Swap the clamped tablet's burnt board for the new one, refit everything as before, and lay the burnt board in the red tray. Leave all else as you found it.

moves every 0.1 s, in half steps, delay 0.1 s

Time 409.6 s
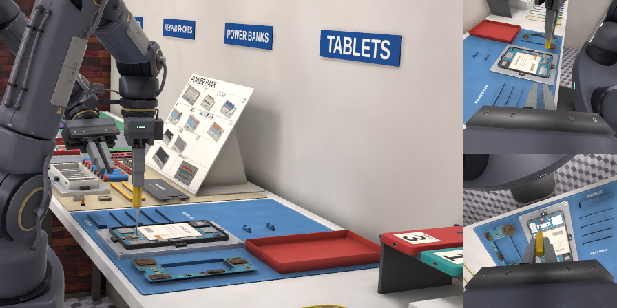C511 R463583604501600500458500591015e450492534 L442586642545563436418501443009e371493649

R499500498500380500500
R499500498500380500500
R497500499500382500500e527510492
R497498499500382500500
R499498498500382500500
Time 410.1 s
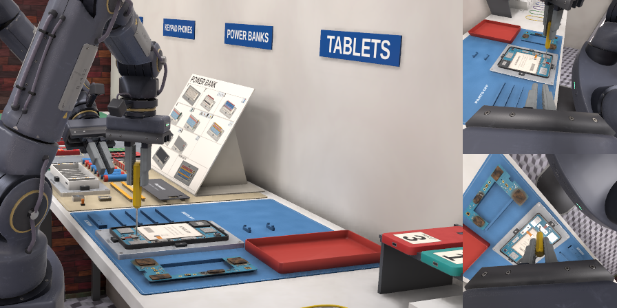C511 R463584604500600500400500501015e457494532 L442586642545563436418501443009e371493649

R497498499500384500500
R497500497500382500500
R499500496502392499500
R499500496502430499500
hold
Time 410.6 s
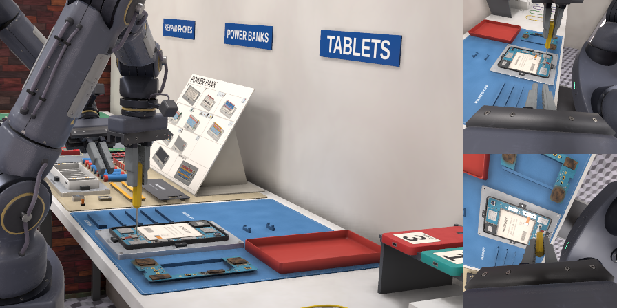C511 R463584604500600501449500414015e462497531 L442586642545563436418501443009e371493649

R497498499500496500500
hold
hold
R499500498500476500500
R497502499500450500500
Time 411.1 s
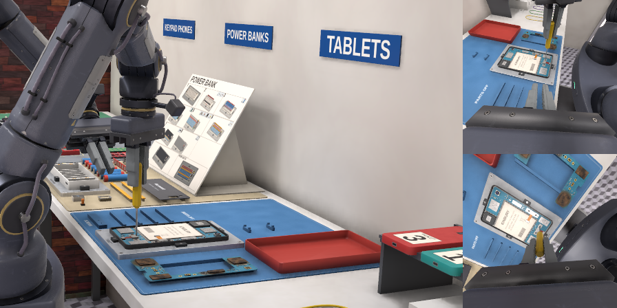C511 R463583604500600501455500411015e462497531 L442586642545563436418501443009e371493649

R497502499500440500500
R499502498500442500500
R499504498500464500500
R499508496500496500500
R499506498500548500500
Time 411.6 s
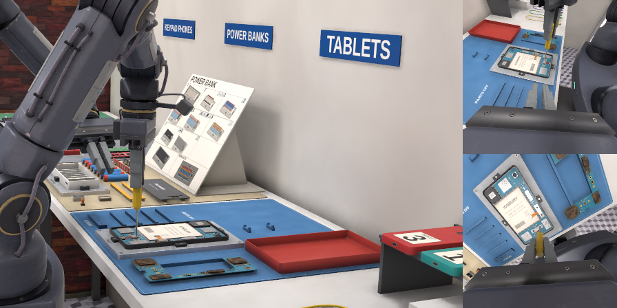C511 R463584604499600500496500400015e465498531 L442586642545563436418501443009e371492649

R499506498500594500500
R497506499500616500500
R497506499500620500500
R497506499500618500500
R499506498500620500500
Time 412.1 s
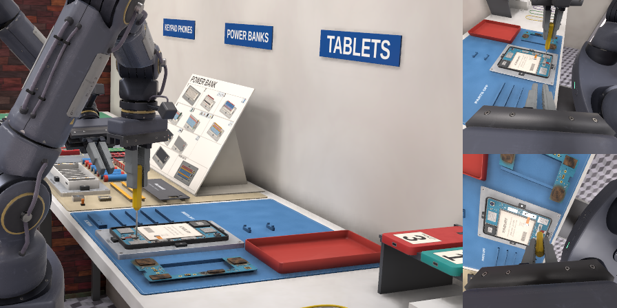C511 R463584604500600500420500440015e459495532 L442586642545563436418501443009e371493649

R499506498501622502500
R500506496501618502500
R499506498500620500500
R499506498500620500500
R499506498500620500500
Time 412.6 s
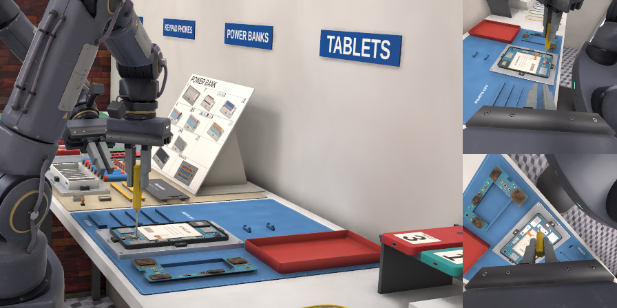C511 R463584604500600500411500545015e453493534 L442586642545563436418501443009e371493649

R499506498502620499500
R499506496502618499500
R499506496502618499500
R499506498500622500500
R499506498500620500500
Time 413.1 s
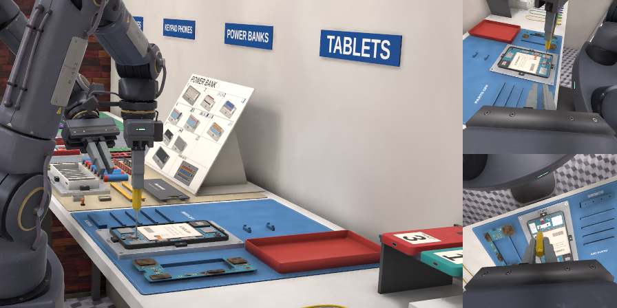C511 R463584604501600500501500600015e447491536 L442586642545563436418501443009e371493649

R499506496502618499500
R499504496502622499500
R499502496500618500500
R497502499500616500500
R497502499500618500500
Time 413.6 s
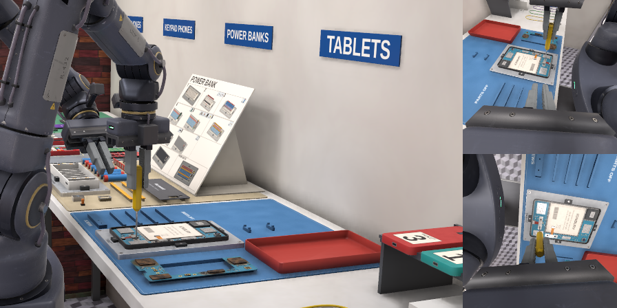C511 R463585604500600499594500534015e442490538 L442586642545563436418501443009e371493649

R497502499500604500500
R497496499500526500500
R499490498500446500500
R499488498500400500500
R501494497500388500500
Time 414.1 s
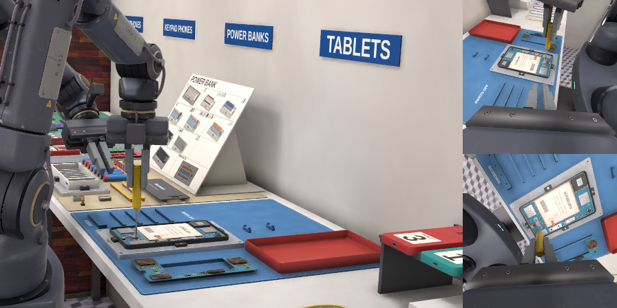C511 R463584604500600499597500523015e441490538 L442586642545563436418501443009e371493649

R499498498501384502500
R499500498501382502500
R499500498500380500500
R499498498500382500500
R499498498500382500500
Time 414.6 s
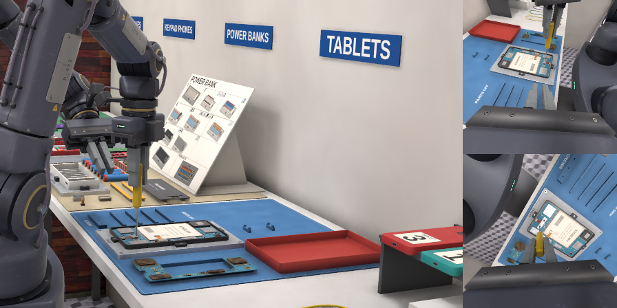C511 R463584604501600500524500597015e447491536 L442586642545563436418501443009e371493649

R499498498500382500500
R497500499500384500500
R497500499500384500500
R497500499500382500500
R497498499500382500500
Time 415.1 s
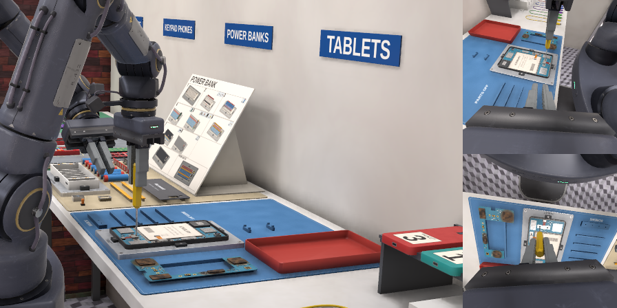C511 R463584604501600500423500564015e452493534 L442586642545563436418501443009e371493649

R497498499500382500500
R497498499500382500500
R499500498500382500500
R499500498500380500500
R497498497500382500500e529512491
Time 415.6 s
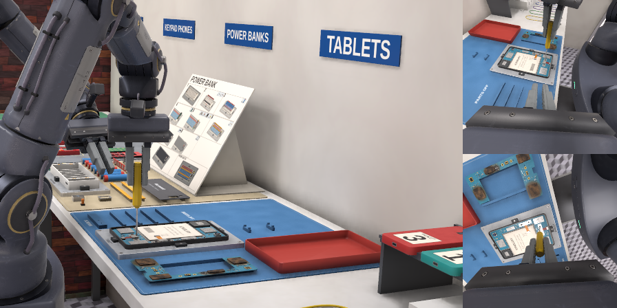C511 R463584604500600500409500459015e458495532 L442586642545563436418501443009e371493649

R497498497500390500500
R499500496500434500500
R497500499500476500500
R497498499
hold
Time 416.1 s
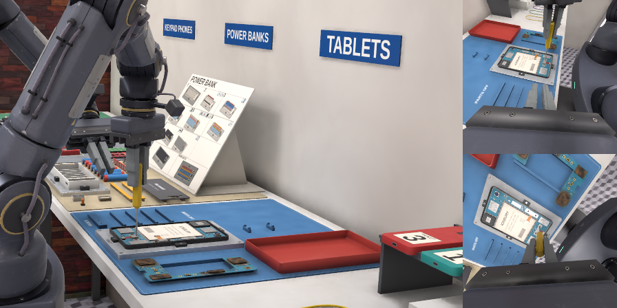C511 R463584604500600500452500412015e462497531 L442586642545563436418501443009e371492649

R499498498500496500500
R499500498500470500500
R499502498502444499500
R499502496503434501500
R499502496500434500500
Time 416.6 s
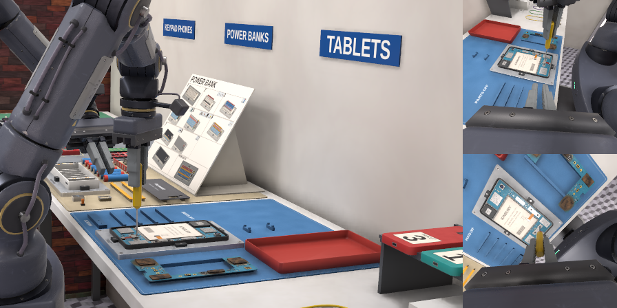C511 R463584604500600500478500402015e464498531 L442586642545563436418501443009e371492649

R499504498500460500500
R497506499500494500500
R497504499500548500500
R497504499500594500500
R498504501500616500500
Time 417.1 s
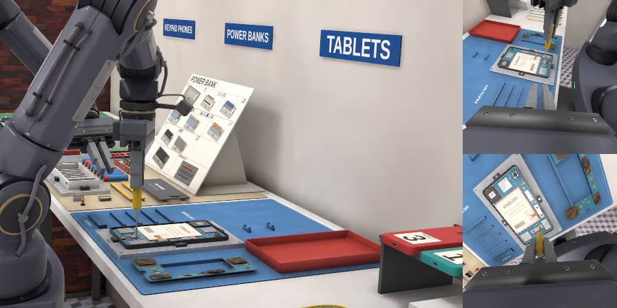C511 R463585604500600500477500403015e463497531 L442586642545563436418501443009e372492649

R498504501500618500500
R499504498501622502500
R499504498503624501500
R499504498502620499500
R499504498500620500500
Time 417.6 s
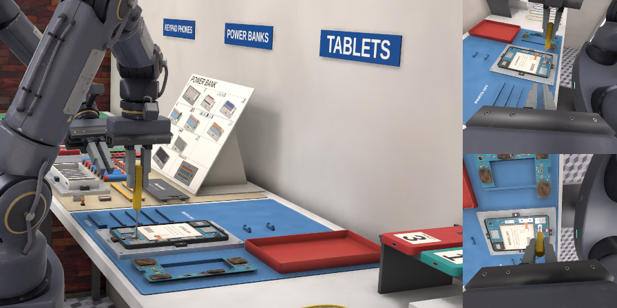C511 R463585604500600500403500477015e456494533 L442586642545563436418501443009e372492649

R499504498500622500500
R499504498500624500500
R499504498502620499500
R499504498502622499500
R499504498502620499500
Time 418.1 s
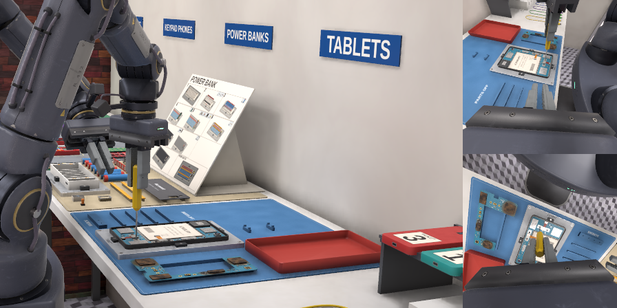C511 R463585604501600500436500577015e450492535 L442586642545563436418501443009e371492649

R499504498500620500500
R499504498500620500500
R499504498502622499500
R499504496502620499500
R499504498500624500500
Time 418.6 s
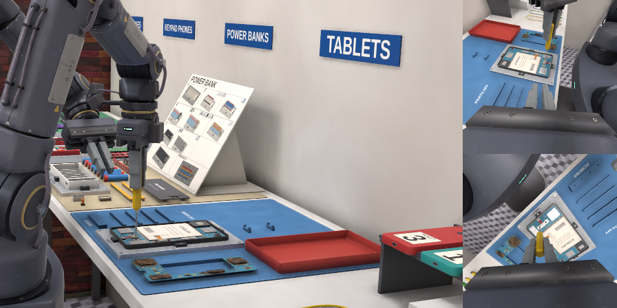C511 R463585604500600500542500591015e445490537 L442586642545563436418501443009e371492649

R499504498500620500500
R499504498500620500500
R499504496499622498500
R497504497499604498500
R499498496500528500500
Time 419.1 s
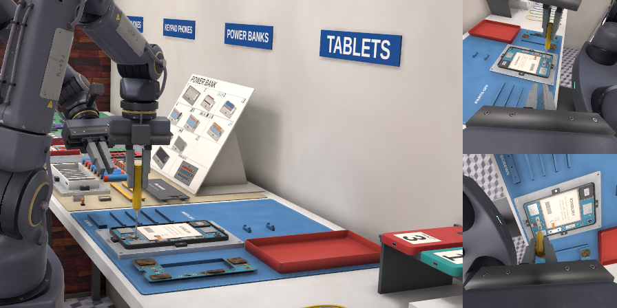C511 R463585604500600499600500503015e439489539 L442586642545563436418501443009e371492649

R499492498500444500500
R501490497502400499500
R499494498502388499500
R499498498500384500500
R499498498500380500500
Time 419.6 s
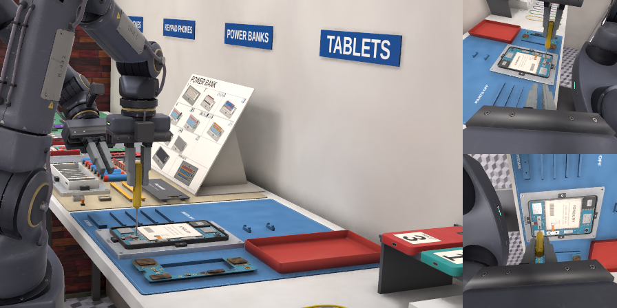C511 R463584604500600500578500563015e443490537 L442586642545563436418501443009e371492649

R499498498500384500500
R499500498500386500500
R500500500500382500500
R499498498500380500500
R497498499500384500500
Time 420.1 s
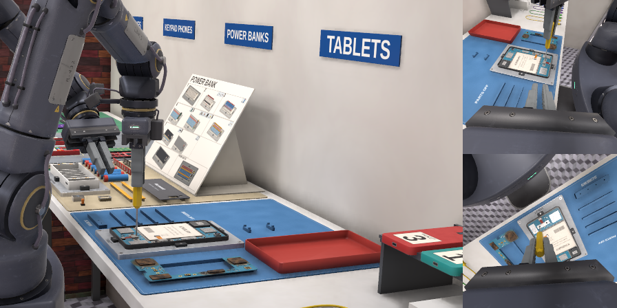C511 R463584604500600500478500598015e449491535 L442586642545563436418501443009e371492649

R497500499500384500500
R497500499500382500500
R497498499500382500500
R497498499500382500500
R497500499502382499500
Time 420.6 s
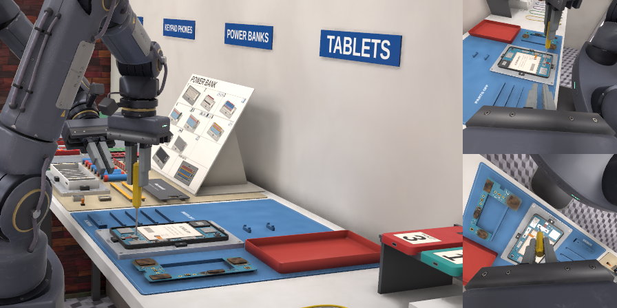C511 R463583604500600500403500523015e454493533 L442586642545563436418501443009e371492649

R497500499502384499500
R499498496500382500500
R499498496500380500500
R499498498500392500500
R497500499500434500500
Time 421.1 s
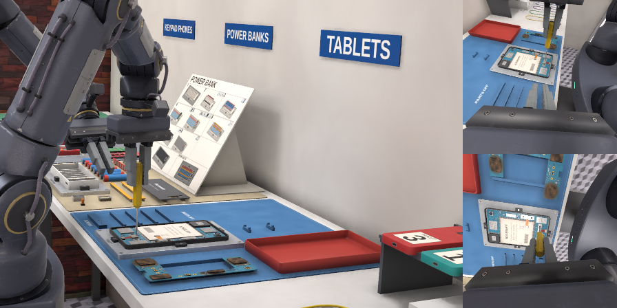C511 R463583604499600500443500418015e460496532 L442586642545563436418501443009e371492649

R497500499500476500500
hold
hold
R499502496502452499500
R499504496502412499500
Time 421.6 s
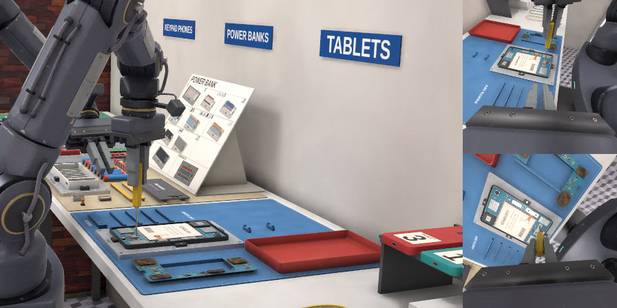C511 R463584604499600500456500410015e461496531 L442586642545563436418501443009e371492649

R499506496500434500500
R499508498500486500500
R497506499500546500500
R497502499500594500500
R497502499500616500500
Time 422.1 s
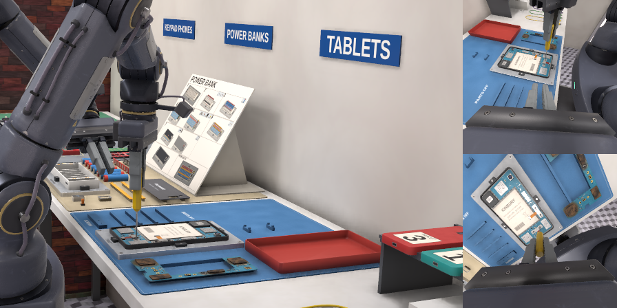C511 R463585604499600500470500405015e461496532 L442586642545563436418501443009e371492649

R499502498500620500500
R499502498500618500500
R499502498500616500500
R499502498500618500500
R499502498500620500500
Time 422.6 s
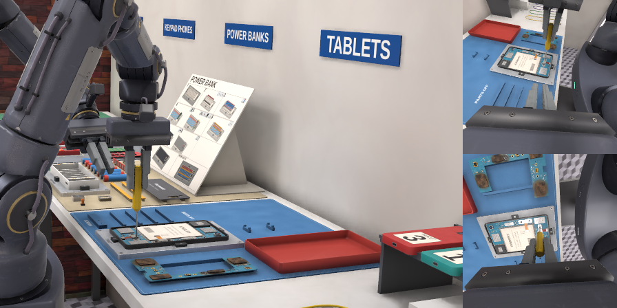C511 R463585604500600501401500483015e455494533 L442586642545563436418501443009e371492649

R501502497500620500500
R501502497500616500500
R499502498500620500500
R499502496500622500500
R499502496500620500500
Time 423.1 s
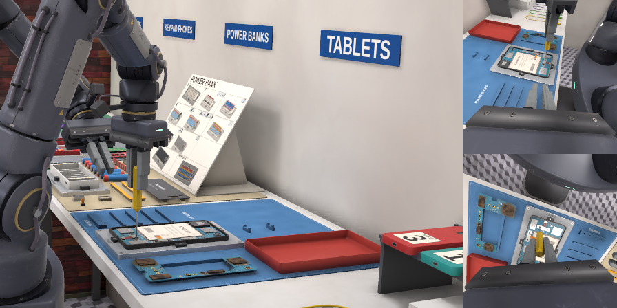C511 R463585604500600500442500581015e449492535 L442586642545563436418501443009e371492649

R499502496500618500500
R499502496500616500500
R499502496500618500500
R499502496500622500500
R497502497500620500500
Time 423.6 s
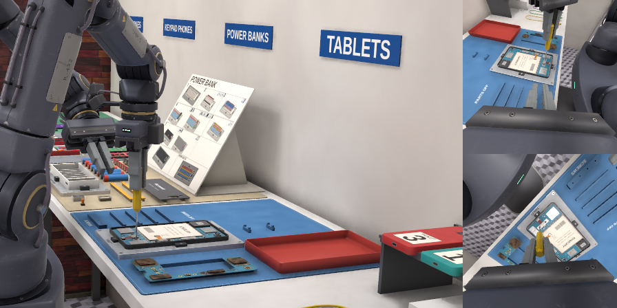C511 R463585604500600500546500589015e444490537 L442586642545563436418501443009e371492649

R497502499500618500500
R497502499500620500500
R497502499500618500500
R497500499500604500500
R499494498500528500500e486498503
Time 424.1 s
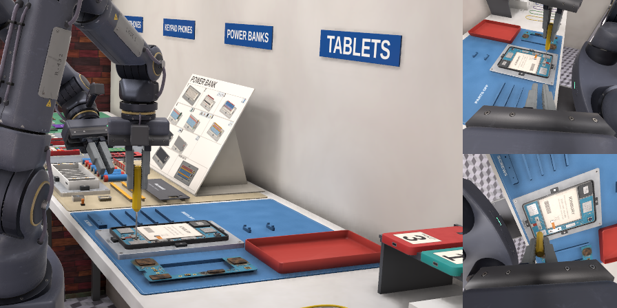C511 R463585604500600499600500501015e438489540 L442586642545563436418501443009e371492649

R499488498500446500500
R499490498502402499500
R499496498500386500500
R499498498500384500500
R499498498500382500500
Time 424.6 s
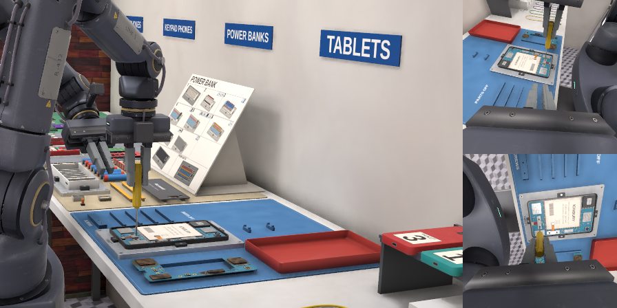C511 R463584604500600499580500560015e442490538 L442586642545563436418501443009e371493649

R499498498500382500500
R499500498500382500500
R499500498500382500500
R499498498500382500500
R500498500500384500500
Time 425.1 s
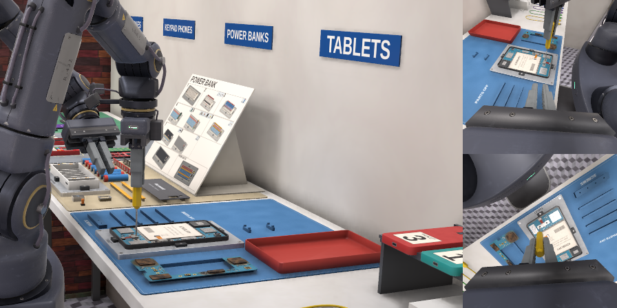C511 R463584604501600500481500598015e447491535 L442586642545563436418501443009e371492649

R498498501500382500500
R497500499500382500500
R497500497500384500500
R499498496500382500500
R497498499500384500500
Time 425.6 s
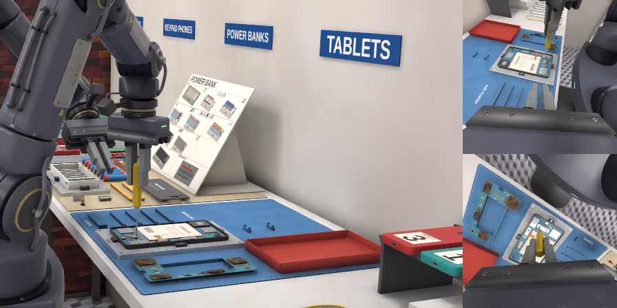C511 R463584604500600500401500515015e452493533 L442586642545563436418501443009e371493649

R497500499500382500500
R497500499500380500500
R499498496500384500500
R499498496502390499500
R497498499502432499500
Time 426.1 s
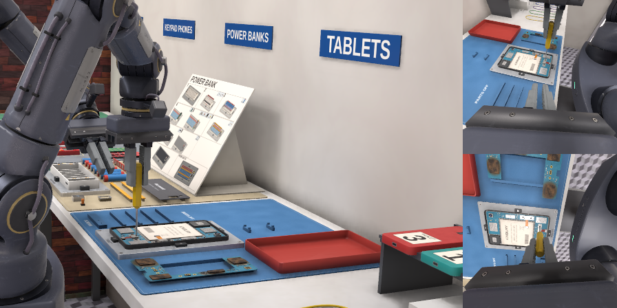C511 R463584604500600500441500420015e458495532 L442586642545563436418501443009e371492649

R497498499500476500500
hold
hold
R497502499500474500500
R497504499500448500500
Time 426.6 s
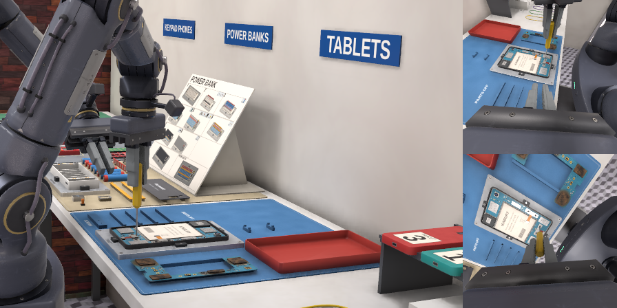C511 R463584604499600500452500413015e459495532 L442586642545563436418501443009e371492649

R499504496500440500500
R499502496500444500500
R499506498500466500500
R499510498500498500500
R499506498502548499500
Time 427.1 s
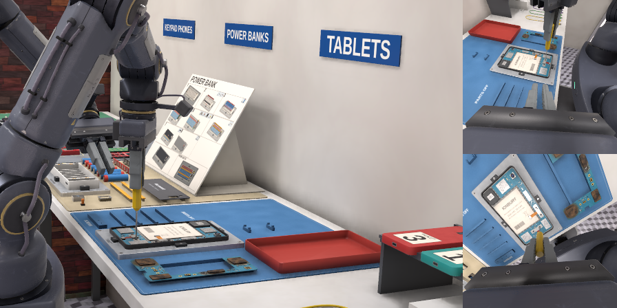C511 R463585604499600500491500400015e462497532 L442586642545563436418501443009e371492649

R499506498502594499500
R499506498500616500500
R498506501500622500500
R497506499500620500500
R499506498502618499500
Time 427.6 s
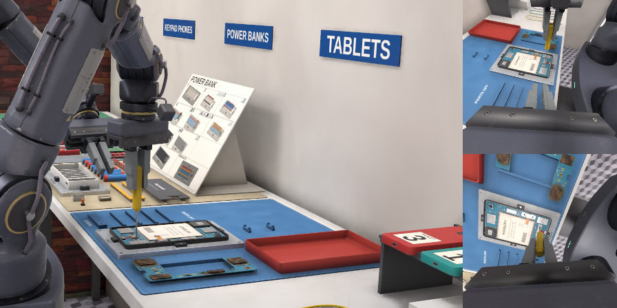C511 R463585604500600500417500444015e456494533 L442586642545563436418501443009e371492649

R499506496503622501500
R500506496501622502500
R499506498500622500500
R499504498500610500500
R499498498500548500500
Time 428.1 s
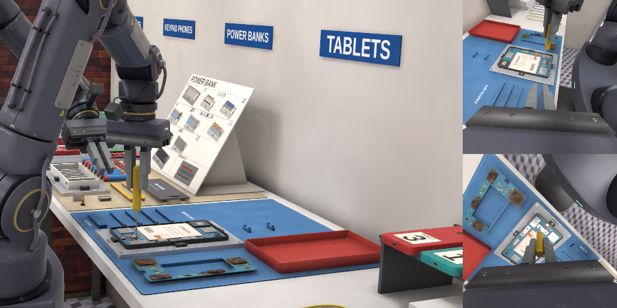C511 R463585604501600501413500549015e450492535 L442586642545563436418501443009e371493649

R499490498500486500500
R499488498500476500500
hold
hold
hold
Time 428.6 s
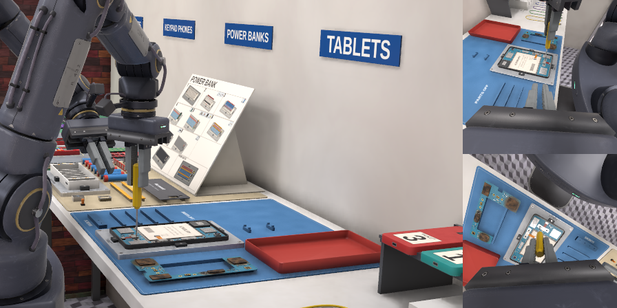C511 R463584604501600501413500550015e450492534 L442586642545563436418501443009e371493649

R496496501500460500500
R495492504500418500500
R494492507500404500500
R493494509500404500500
R492496512500404500500
